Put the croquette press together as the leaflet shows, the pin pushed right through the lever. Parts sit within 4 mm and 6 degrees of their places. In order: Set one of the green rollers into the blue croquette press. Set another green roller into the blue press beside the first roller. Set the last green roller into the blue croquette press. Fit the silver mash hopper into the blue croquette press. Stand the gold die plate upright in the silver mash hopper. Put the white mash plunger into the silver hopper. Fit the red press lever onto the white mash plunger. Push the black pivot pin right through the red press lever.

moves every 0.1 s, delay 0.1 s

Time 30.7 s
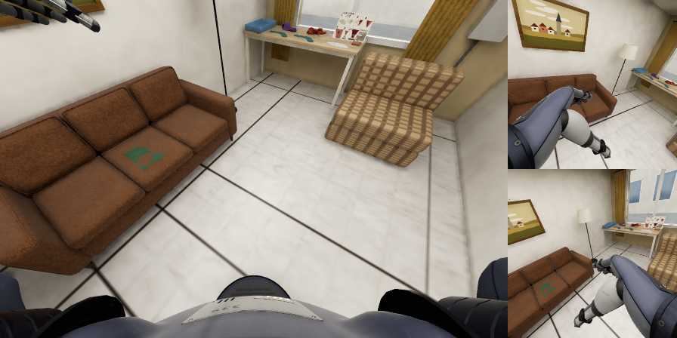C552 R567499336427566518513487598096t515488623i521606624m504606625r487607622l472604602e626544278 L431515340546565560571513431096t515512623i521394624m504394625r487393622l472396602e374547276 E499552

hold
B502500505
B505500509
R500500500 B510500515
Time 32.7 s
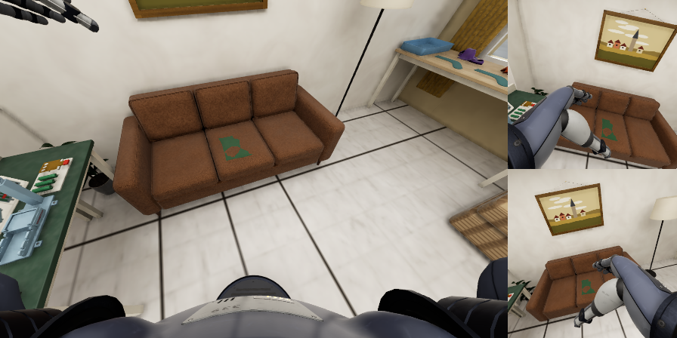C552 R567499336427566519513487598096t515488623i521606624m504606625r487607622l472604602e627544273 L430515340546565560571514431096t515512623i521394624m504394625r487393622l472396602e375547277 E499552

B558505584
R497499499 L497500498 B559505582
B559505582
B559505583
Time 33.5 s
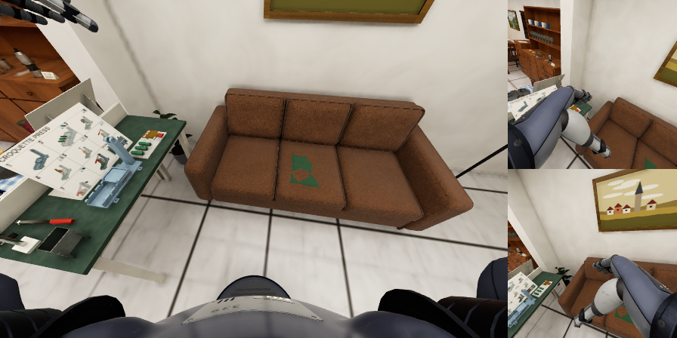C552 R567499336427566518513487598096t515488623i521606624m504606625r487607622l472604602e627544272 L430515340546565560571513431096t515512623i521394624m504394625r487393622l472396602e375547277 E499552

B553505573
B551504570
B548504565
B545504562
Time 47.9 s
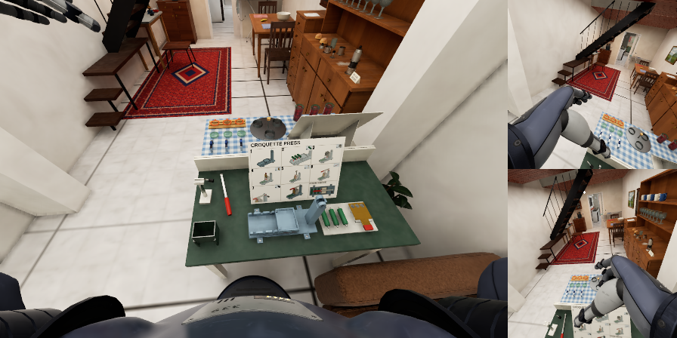C552 R567499336427566518512486598071t515488623i515605624m506543574r490540566l478539559e626544279 L431515341546565560571513431096t515512623i521394624m504394625r487393622l472396602e374547277 E499552

R502524517500493494500t500511501i500485501
R503534524500489492500t500511500i500489500
R504543530500487490500t500509500i500489500
R504548533500485488500t500510500i500489500
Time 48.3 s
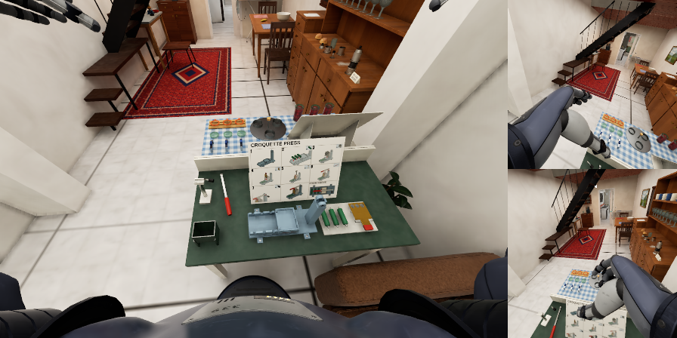C552 R568511344433573509498486599046t515503625i515585626m506543574r490540566l478539559e626548281 L431515341546565560571513431096t515512623i521394624m504394625r487393622l472396602e374547277 E499552

R503550533501484488500t500510500i500489500
R503550531501484488500t500509500i500489500
R503552525502485488500t500509500i500494500
R504554518504485488500t500509500i500496500
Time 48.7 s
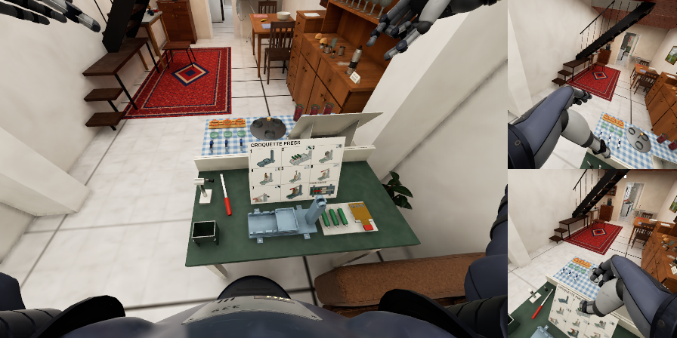C552 R571534357446584495472488595027t515515625i515571626m506543574r490540566l478539559e622555286 L431515340546565560571513431096t515512623i521394624m504394625r487393622l472396602e374547277 E499552

R505556508505484488500
R505557500505484488500t500507498i501490497m500500499r500500499e505518491
R505558496505484489500t500503500i500499500m500501500r500500499e508517486
R505559494506484490500t500506499i500495499m500500499e508520484
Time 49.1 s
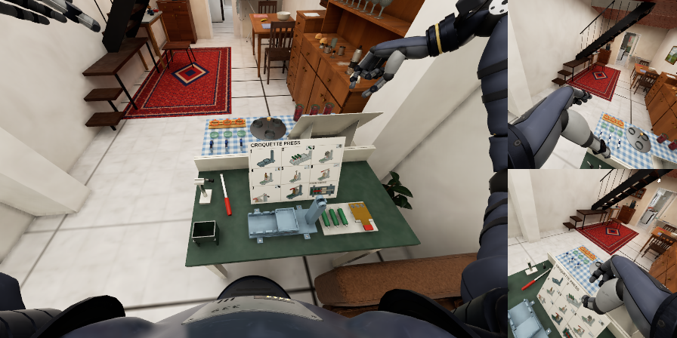C552 R573559360465593490448489585014t515524624i516564624m506543574r490540566l478539559e622564285 L431515341546565560571513431096t515512623i521394624m504394625r487393622l472396602e374547277 E499552

R505559493507485490500t500512497i501490497m500500497r500500497l501501498
R505559493508485490500t500501500i500503500m500500501r500500501l501500500
R505559493508484490500l500500501
R505559493508484491500
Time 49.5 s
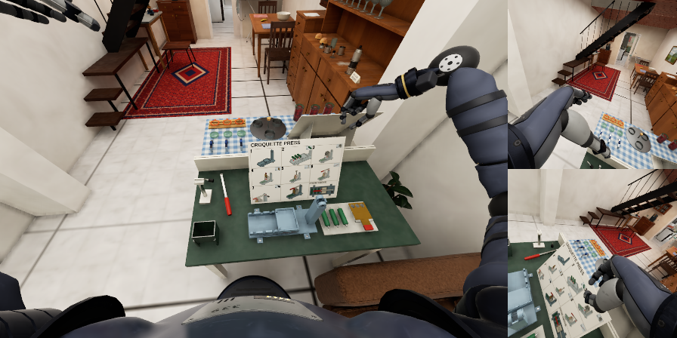C552 R576589357483598495426491566011t515528624i516565625m506544574r490540566l479539559e625574276 L431515341546565560571513431096t515512623i521394624m504394625r487393622l472396602e374547277 E499552

R505559492508484491500i499503501
R505560491509484492500
R505558487510484493500
R506555481510484493500
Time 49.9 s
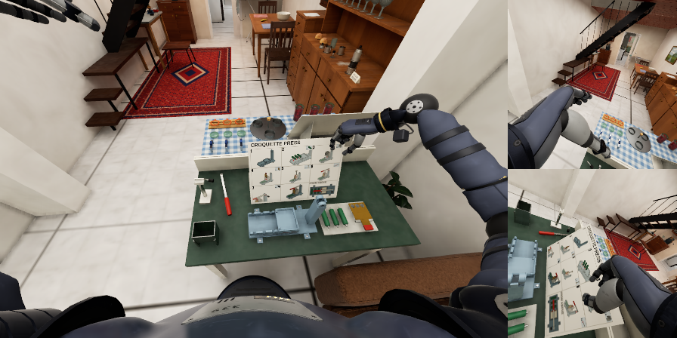C552 R579612354495600504413493548015t515526624i515568626m506544575r490540566l478539560e626580271 L431515341546565560571513431096t515512623i521394624m504394625r487393622l472396602e374547277 E499552

R506552473511484494500e511503470
R506549466511484495500
R506547461512484496500
R505547460512484497500
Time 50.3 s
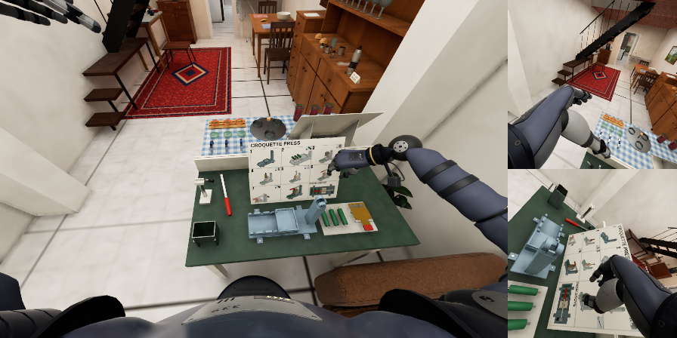C552 R582637340501598522402496522015t515526624i515568626m506544575r490540566l478539560e632582254 L431516341546565560571513431096t515512623i521394624m504394625r487393622l472396602e374547277 E499552

R506547460512485497500
R506547461511485497500
R503545466510486498500
R500542473508489498500
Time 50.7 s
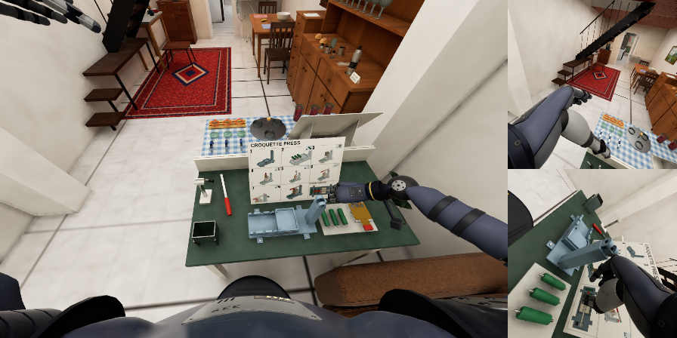C552 R583655326499593536400498502015t515526624i515568626m506544575r490540566l478539560e634580244 L431516341546565560571513431096t515512623i521394624m504394625r487393622l472396602e374547277 E499552

R496537482505493499500
R494530490502497499500
R495521496e495512501
R496512499500499500500e497507503
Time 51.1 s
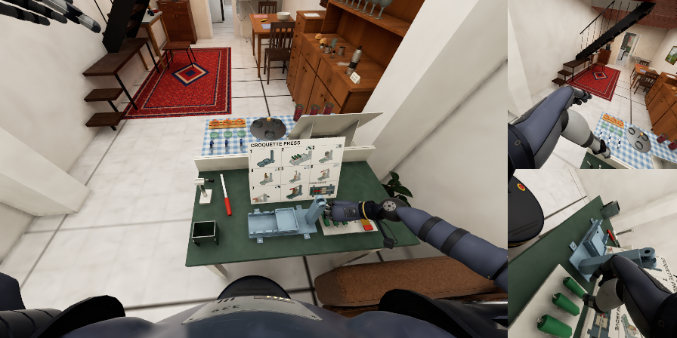C552 R581671319497591542400500493015t515526624i515568626m506544575r490540566l478539560e632587240 L431515340546565560571513431096t515512623i521394624m504394625r487393622l472396602e374547277 E499552

hold
R499501500
hold
hold
R501503502
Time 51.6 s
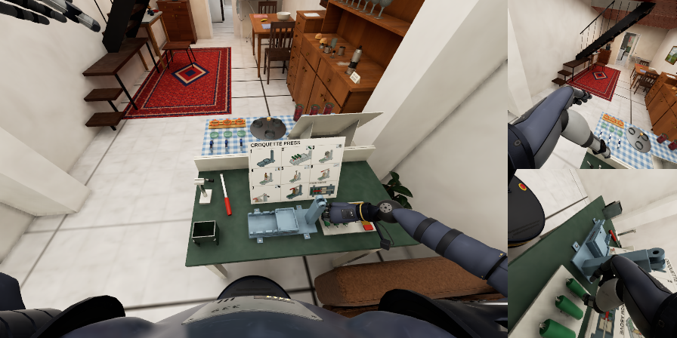C552 R581672319497591542400500492015t515526624i515568626m506544575r490540566l478539560e631588240 L431515341546565560571513431096t515512623i521394624m504394625r487393622l472396602e374547277 E499552

R503507503
R503514503
R502518502
R501515501
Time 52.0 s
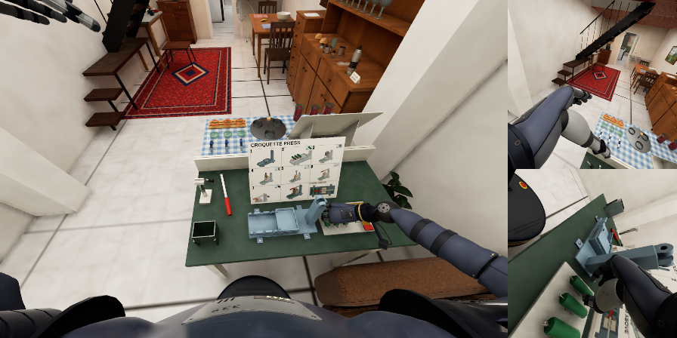C552 R582676320496591542400500492015t515526624i515568626m506544575r490540566l478539560e630591241 L431515341546565560571513431096t515512623i521394624m504394625r487393622l472396602e374547277 E499552

R501509500
R500504500
hold
R500500500
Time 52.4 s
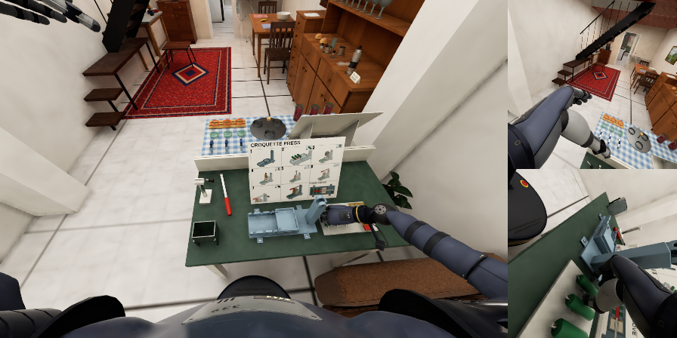C552 R582680320497591542400500492015t515526624i515568626m506544575r490540566l478539560e628595241 L431515341546565560571513431096t515512623i521394624m504394625r487393622l472396602e374547277 E499552

hold
Rt499504500i500495500
Rt500505500i501494500
Rt500505500i501494500
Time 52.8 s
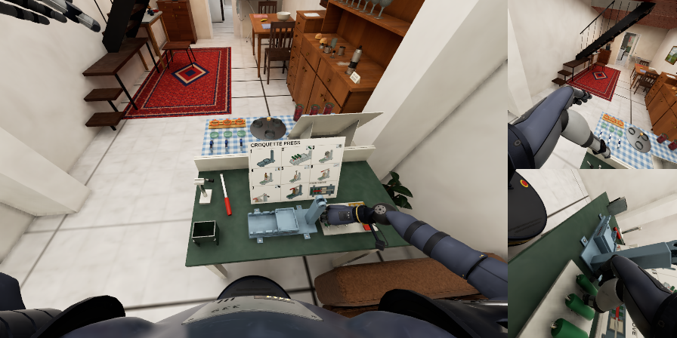C552 R582680320497591542400500492011t515528624i515566626m506544575r490540566l478539560e628595241 L431515341546565560571513431096t515512623i521394624m504394625r487393622l472396602e374547277 E499552

Rt500504500i500495500
Rt500504500i500499499
Rt501505499i501493498m500500499r500500499l500500499
Rt501510497i502488496m500500497r500500497l501500497
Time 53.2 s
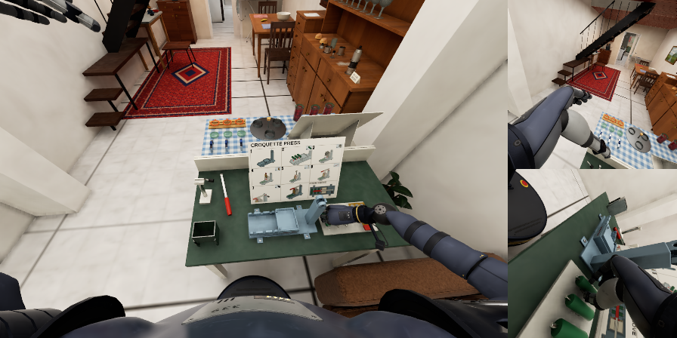C552 R582680320497591542400500492006t515532625i515563625m506544575r490540566l478539559e628595241 L431515341546565560571513431096t515512623i521394624m504394625r487393622l472396602e374547277 E499552

Rt501514495i502484495
Ri502484495m500500497r500500497l501501497
Rt502515495i503483494m500500497r500500497
Rm500500497r500500497l500500498
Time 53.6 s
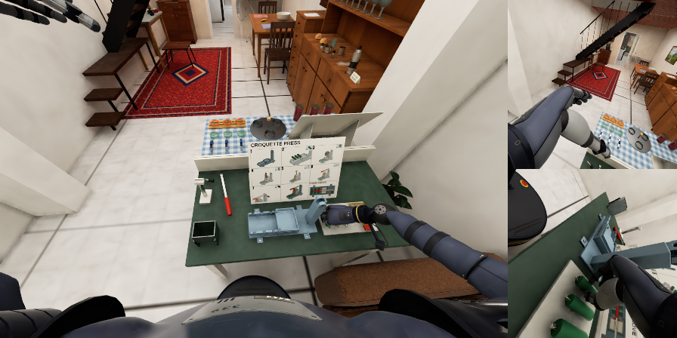C552 R582680320497591542400500492004t515533624i515561625m507544571r490540563l479540556e628595241 L431515341546565560571513431096t515512623i521394624m504394625r487393622l472396602e374547277 E499552

Rt502515495m500500497r500500497l500500498
Rm500500497r500500497l500500498
Rt502516495i503483494m500500497l500501498
R501497500m500500497r500501498l500501498
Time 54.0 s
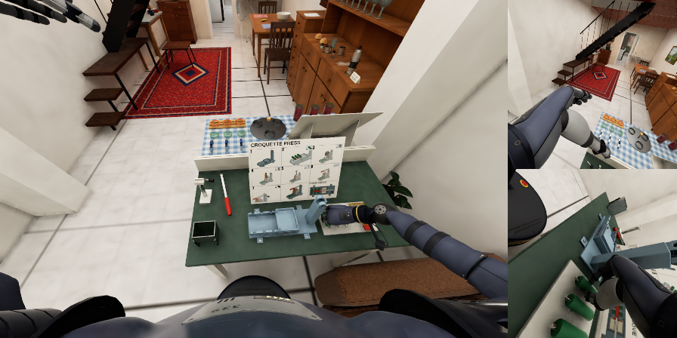C552 R582680320497591542400500492004t515533624i516561625m507544567r490540559l479540553e628595241 L431515341546565560571513431096t515512623i521394624m504394625r487393622l472396602e374547277 E499552

R501492499500501499500m500500497r500501498l500501498
R502486493500501498500t502512496i502486495m500500497
R504483486500500496500t501501500i501496499m500501499r499501499
R503478478501500493500t500499501i500498500m500500501r499502500l500500501
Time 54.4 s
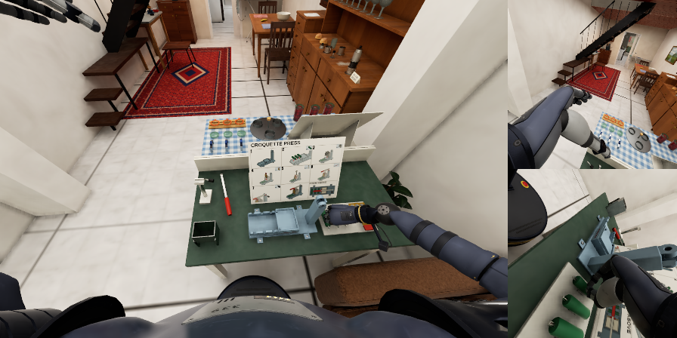C552 R583675318499591542400502493000t515542622i517552623m507544564r490541557l478541551e630591240 L431515341546565560571513431096t515512623i521394624m504394625r487393622l472396602e374547277 E499552

R499478469501500491500t500493502i499507502m499499511r500499509l501498508
R495484472501500493500m499499507r500499507l500498506
R495493487m500500504r500499504
R498499498500500499500m500500502r500500502l500500502
